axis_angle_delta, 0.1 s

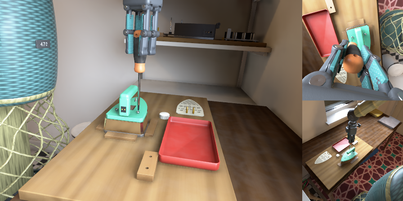R 603 -99 244, 0 0 -100, -93 36 1, 31. Camera 798 -593 280, -29 90 -31, 94 32 5

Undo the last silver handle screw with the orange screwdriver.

position: 0.0 -0.1 -0.2; rotation: 0.28 0.05 0.96 0.4; gripper: 2.1
